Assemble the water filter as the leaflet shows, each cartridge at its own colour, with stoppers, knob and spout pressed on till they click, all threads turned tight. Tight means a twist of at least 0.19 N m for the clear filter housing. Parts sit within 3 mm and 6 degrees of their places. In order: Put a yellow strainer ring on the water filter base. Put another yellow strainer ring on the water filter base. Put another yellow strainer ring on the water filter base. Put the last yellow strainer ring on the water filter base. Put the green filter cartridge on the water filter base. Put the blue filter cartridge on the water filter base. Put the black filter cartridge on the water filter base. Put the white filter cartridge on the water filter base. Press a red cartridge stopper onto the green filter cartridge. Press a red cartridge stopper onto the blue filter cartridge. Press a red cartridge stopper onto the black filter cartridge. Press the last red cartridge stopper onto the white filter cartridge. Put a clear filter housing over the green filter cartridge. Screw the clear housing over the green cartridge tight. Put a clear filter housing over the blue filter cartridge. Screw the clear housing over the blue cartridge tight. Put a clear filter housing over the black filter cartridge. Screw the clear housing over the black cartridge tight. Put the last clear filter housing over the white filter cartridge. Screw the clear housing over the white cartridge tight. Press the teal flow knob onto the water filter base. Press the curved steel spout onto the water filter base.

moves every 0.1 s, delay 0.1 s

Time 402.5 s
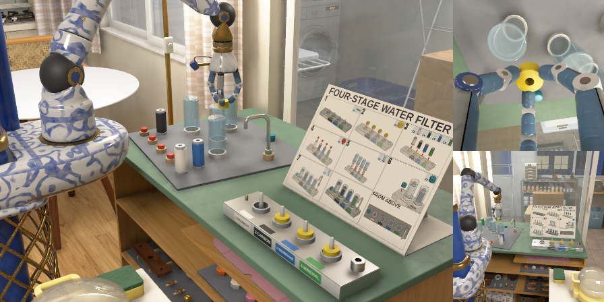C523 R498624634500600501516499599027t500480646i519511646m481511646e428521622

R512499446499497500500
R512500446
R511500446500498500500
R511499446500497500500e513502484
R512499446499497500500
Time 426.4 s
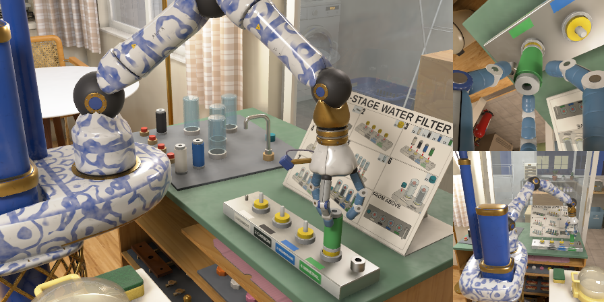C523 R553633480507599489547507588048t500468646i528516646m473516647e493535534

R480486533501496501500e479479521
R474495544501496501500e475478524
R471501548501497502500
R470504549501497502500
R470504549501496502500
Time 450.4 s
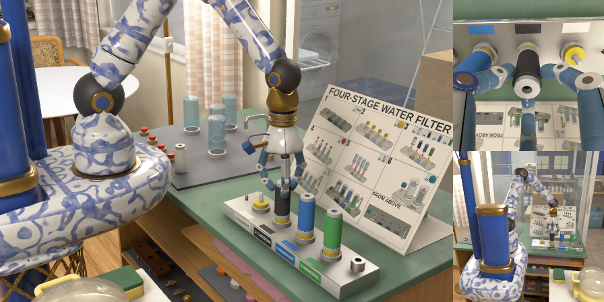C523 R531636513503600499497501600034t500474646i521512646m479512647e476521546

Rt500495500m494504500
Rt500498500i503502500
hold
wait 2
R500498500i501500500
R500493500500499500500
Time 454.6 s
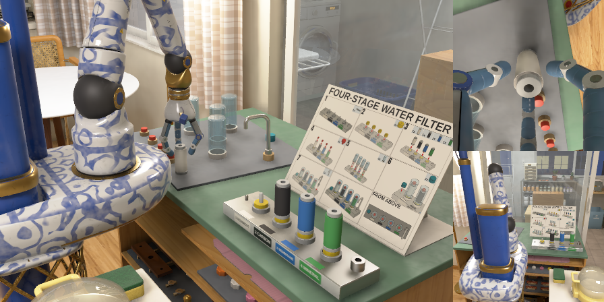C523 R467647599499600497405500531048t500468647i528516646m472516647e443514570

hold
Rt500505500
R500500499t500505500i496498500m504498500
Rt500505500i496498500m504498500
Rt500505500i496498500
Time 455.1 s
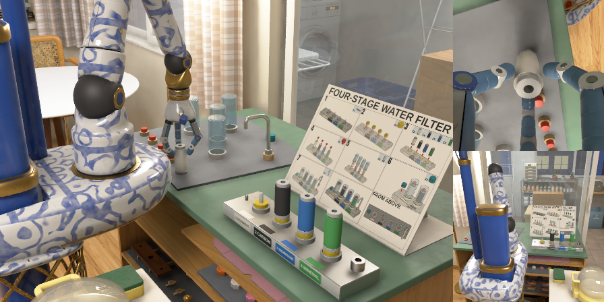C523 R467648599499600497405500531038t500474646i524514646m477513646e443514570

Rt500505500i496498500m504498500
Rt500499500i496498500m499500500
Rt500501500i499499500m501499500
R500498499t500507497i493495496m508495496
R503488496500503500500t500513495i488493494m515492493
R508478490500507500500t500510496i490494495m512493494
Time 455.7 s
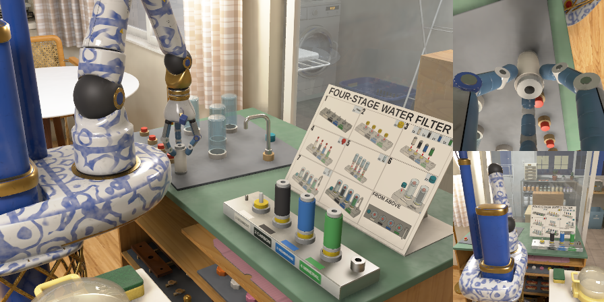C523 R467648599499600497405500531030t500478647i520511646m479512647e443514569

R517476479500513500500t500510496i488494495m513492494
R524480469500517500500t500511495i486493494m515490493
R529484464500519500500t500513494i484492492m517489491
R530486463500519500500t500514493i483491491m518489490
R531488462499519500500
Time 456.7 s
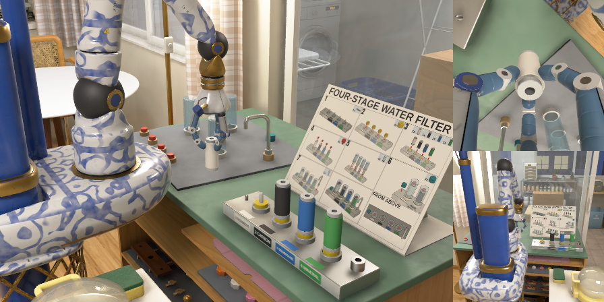C523 R491631567498600499436499577027t500480646i519511646m480512646e443507547

R533489462499520500500
R532489461499520500500
R532490461499519500500e516505506
R531491462499519499500e519506508
R530495464499518499500e522508507
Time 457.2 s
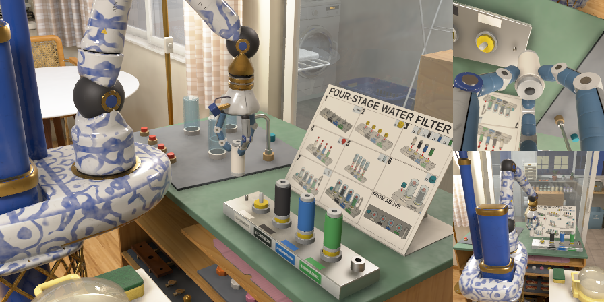C523 R509625544496600500471499596027t500480646i519511646m480512646e450509547

R527500467499516500500
R519509477499512500500
R510515488500507499500i483492491
R503512496500503499500
hold
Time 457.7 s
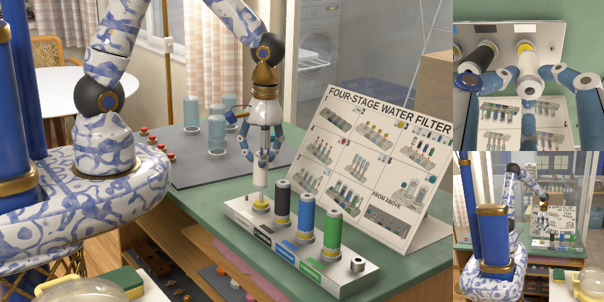C523 R520627530496600501496499600027t500480646i519511645m480512646e462513549

hold
hold
R500502499499500499500
R500505499499500498500
R500508499
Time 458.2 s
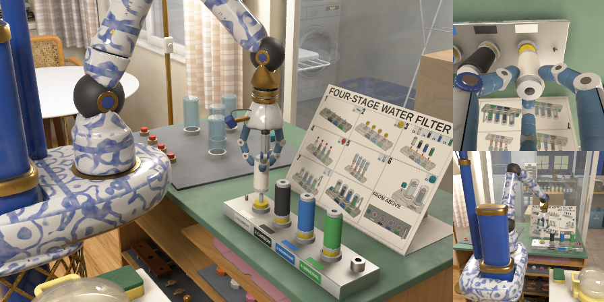C523 R520629530497600500496500600027t500480646i519511645m480511646e463514550

R499510500
R500512500
R500512500
R500510500
R500507500
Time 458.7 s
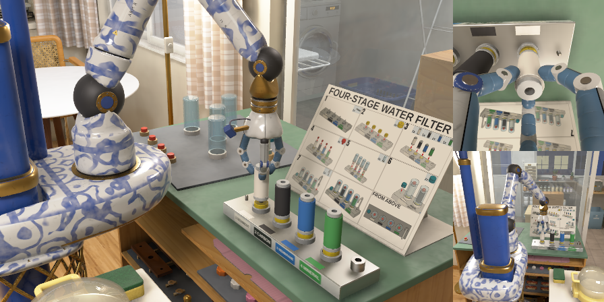C523 R520634529498600500496500600027t500480646i519511645m480511646e466515551

R500504500
hold
hold
Rt500510496i487494494m515491493
Rt500503499i495498499m505497498
Rt500499500i501500500m499500500
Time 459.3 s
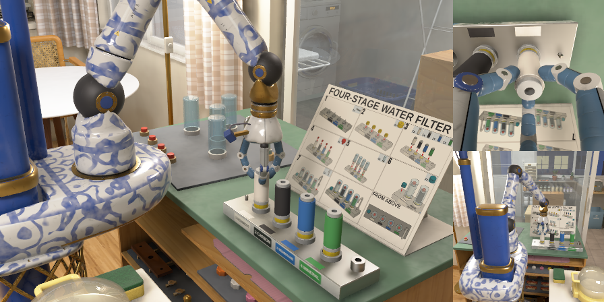C523 R520636529499600500496500600028t500479646i519511646m480512646e467516551

Rt500499500i501501500m499501500
Rt500498500i501501500m499501500
Rt500498500i502501500m498501500
Rt500493500i505503500m495503500
Rt500492500i507504500m494503500
Rm496502500
Rm498501500
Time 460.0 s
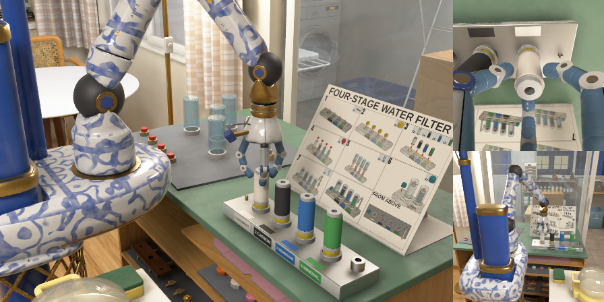C523 R520636529499600500496500600044t500470646i525515646m474515646e467516551

hold
Rt500499500
hold
R500497500
R499493500
R497483503500495500500
R494474508500490500500
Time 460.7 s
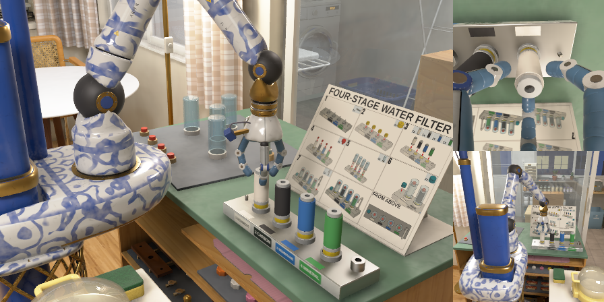C523 R520635529499600500496500600048t500468646i528516646m473516646e466516550

R485473520500486500500
R476480532500484500500
R470493540501482500500
R468504544501481500500
R467511545500480501500
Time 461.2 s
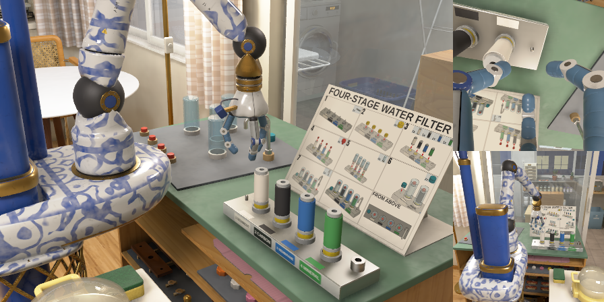C523 R511625542500600500471500596048t500468646i528516646m473516646e450509546

R467513545500481501500
R467514544501481501500
R467514544501481500500
R467513544501481500500
R467513545501481501500e496502519
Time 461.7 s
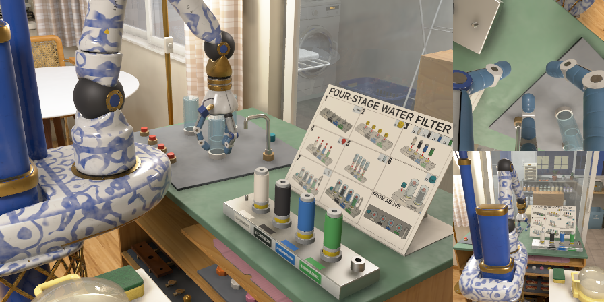C523 R494632566500600499439501580048t500468646i528516646m473516646e444508548

R467514545501481501500
R468514545501481500500
R468514544501480500500
R468514544501480501500
R468514545501481501500
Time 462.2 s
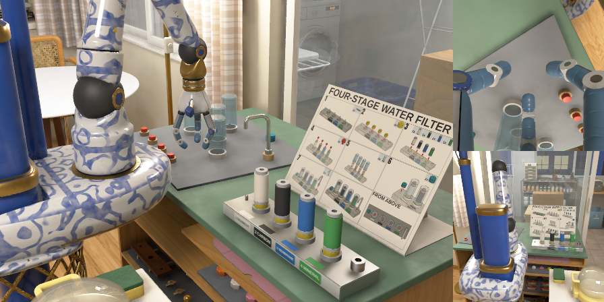C523 R477639591500600499415501553048t500468646i528516646m473516646e442510560

R468513545501482500500
R471512541501483500500
R474511536501484501500e493511524
R479509529501488501500
R484507522501491500500
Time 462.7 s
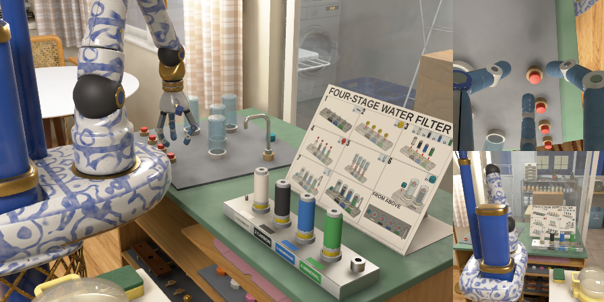C523 R463645611501600499403501525048t500468646i528516646m473516646e439515574

R492504513501495500500
hold
hold
hold
R500512498t500502500i499499500m502499500
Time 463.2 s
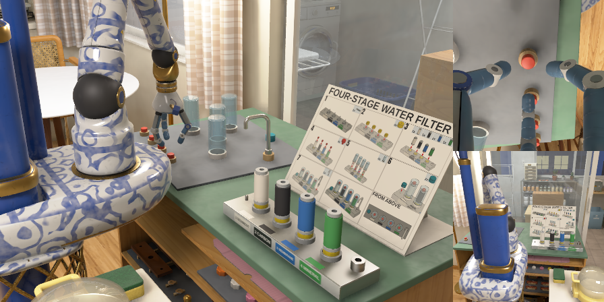C523 R457648619500600500401500514048t500468646i528516646m473516646e438517578

R501523498501500501500t500504500i497498500m504498500
R501525498t500504500
R500520499t500504500i497498500m504498500
R499511499t500504500i497498500
R500504500m502499500
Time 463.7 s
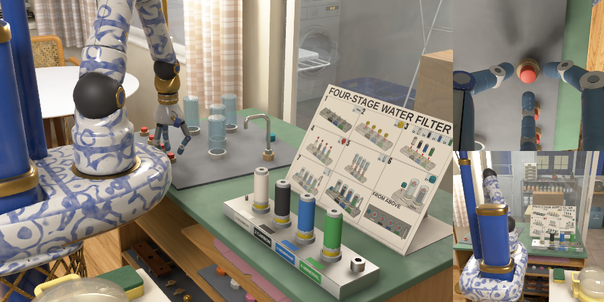C523 R457657618499600500401499514040t500472646i525514646m476514646e442522584

Ri498499500m503498499
Rt500507498i492495497m510494496
Rt500503500i497499500m502498500
Rt500503500i498499501m502499501
R501500501t500502501i500500502m500500502
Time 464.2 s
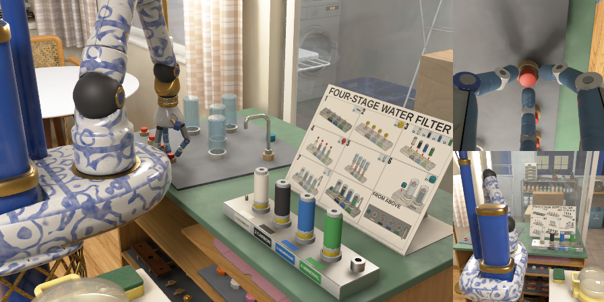C523 R457658619499600501401499514027t500478645i520511645m483510645e442523585

Rt500503501i498499501m502499501
Rt500504500i496498500m504498500
Rt500504500i496498500m504498500
Rt500505500i496498500m504498500
Ri496498500m504498500
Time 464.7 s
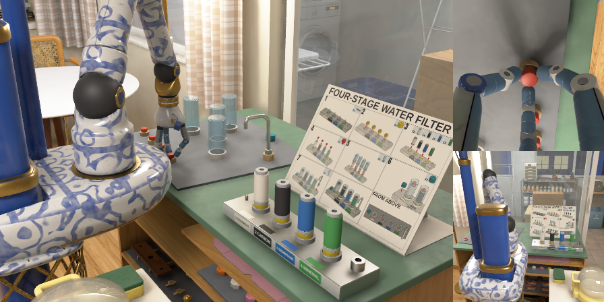C523 R458658619499600501401499514020t500483646i517510646m485509646e442523585

Rt500503499i496497498m504497498
Rt500506496i490494494m509494494
Rt500510494i486492492m514492491
R500497500i487493493
R500494500m512494493
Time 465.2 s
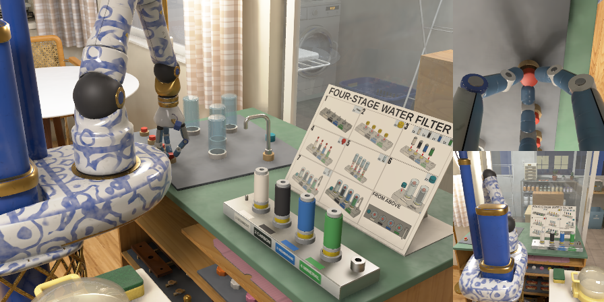C523 R458658619499600500401499514016t500484646i515509646m487507646e442523585

R500495499
hold
hold
hold
R501486498500502500500
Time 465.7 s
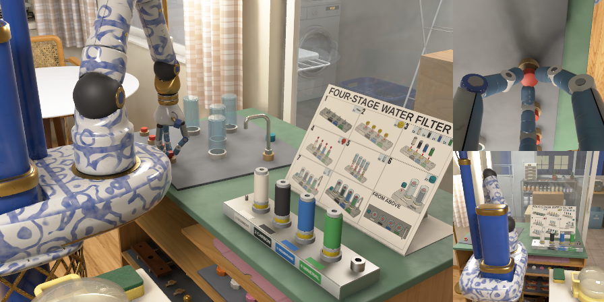C523 R458657619499600501401499514016t500485646i515509646m487507646e442522584

R504472495500504500500
R511466484500508500500
R520469473500511500500
R527475464499513500500
R530481458499514500500
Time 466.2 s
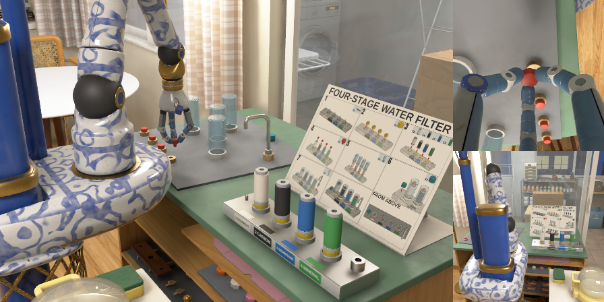C523 R464643610500600501404499527016t500485646i515509646m487507646e440514571

R531485456499514500500
R532487455499514500500
R533488455499514500500
R533488455499514500500
R533488455499514500500i488492493m512495494
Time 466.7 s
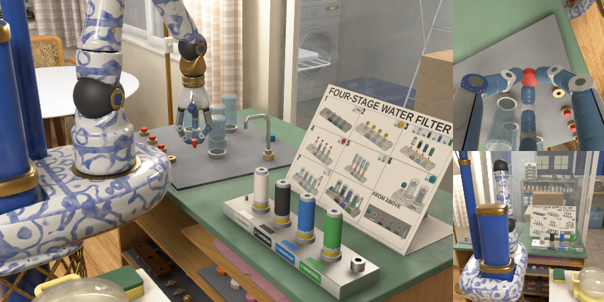C523 R480635587499600501414499551016t500485646i515509646m487507646e442508555

R533488455499514499500
R534488455499514499500
R533487455499514500500
R534488455499514500500
R534488455499513499500e508501499
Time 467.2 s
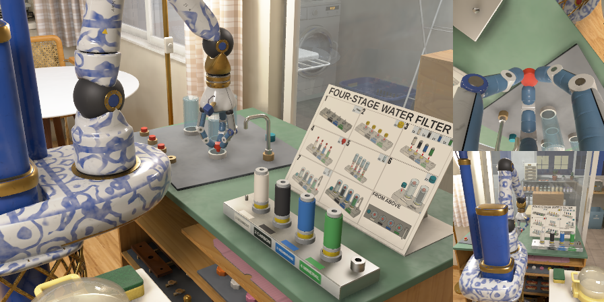C523 R497628562499600502430498571016t500485646i515509646m487508646e443507545

R534488455498514499500e510502502
R533488456498514500500
R534488454499514500500
R534488454499514500500
R533488455499514499500
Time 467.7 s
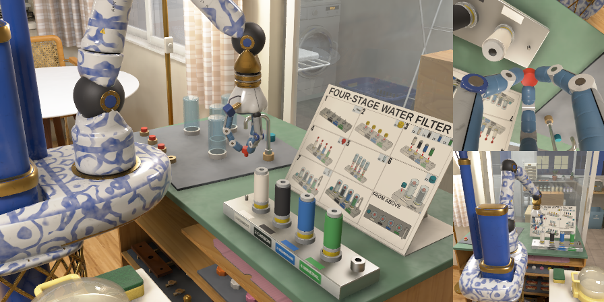C523 R514622538499600501450499586016t500485646i515509646m487508646e449508545

R533488456499514499500
R533488455499514500500
R533488455499513500500e532514501
R533488455499513499500e533515498
R533488456500514499500e533517494
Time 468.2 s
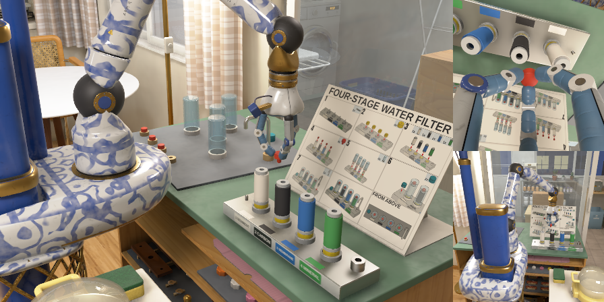C523 R531615514499600500473499596016t500485646i515509646m487508646e464514545

R533488455500514499500e534519489
R533490455499514499500e534522485
R532495455499514499500e535525481
R531503457500513499500e535529478
R525516465500512499500
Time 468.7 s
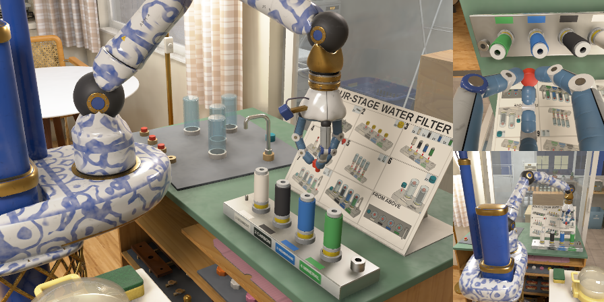C523 R547610490499600500499500600016t500485646i515509646m487508646e483525538

R518527476499511499500
R509529488499508499500
R503526496500505499500
R500515499
R500505500
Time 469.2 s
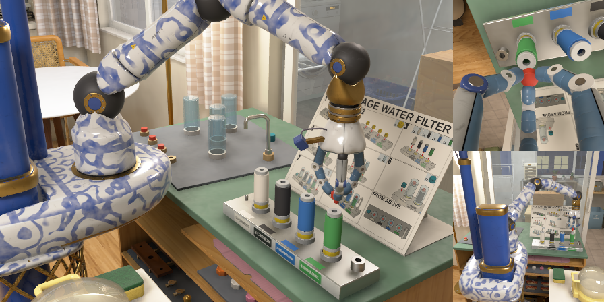C523 R554623481500600500513500599016t500485646i515509646m487508646e494536531

hold
hold
hold
R498503498
R497506495500500499500
R498507496
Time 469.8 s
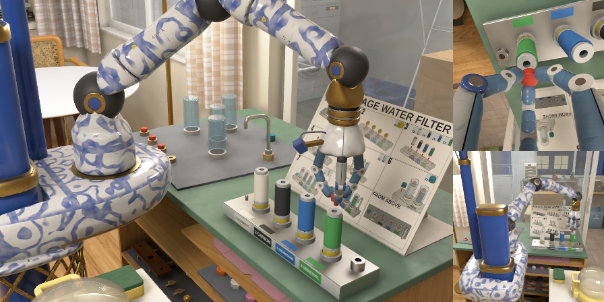C523 R553624480500600500513500599016t500485646i515509646m487508646e494537531

R499507499
R500506500
R500505500
hold
hold
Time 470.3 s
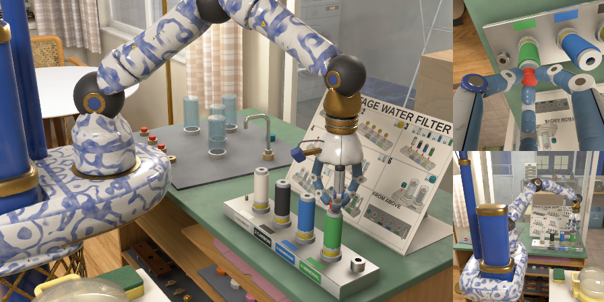C523 R553627479501600500513499599016t500485646i515509646m487508646e495537530

hold
R500502500t500514492i481490488m517490490
R500504500t500517491i477488485m520488487
R500506500m521488487
R500507500i478487485
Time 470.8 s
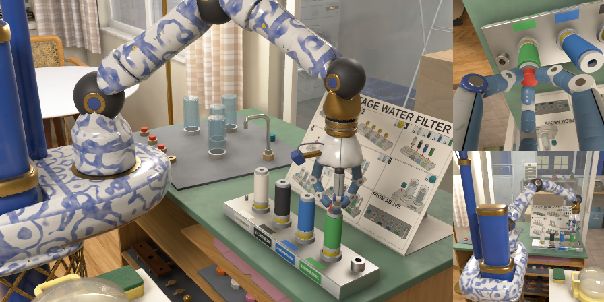C523 R553629479501600500513500599015t500485645i514509646m487507646e495538530

R500508500
R500510500
R500512500
R500514500i479487487m522488486
hold
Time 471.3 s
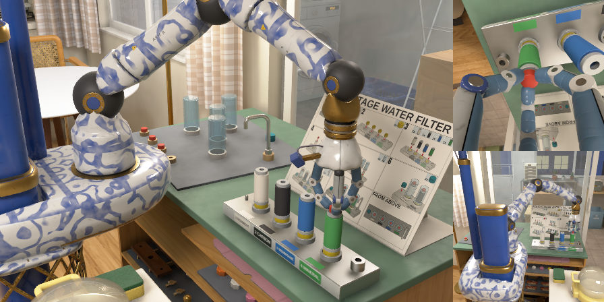C523 R553630479502600500513500599015t500486645i514509645m487507645e495538529

R500511501
R500505501
R500498501
R500495500
R500494500
hold
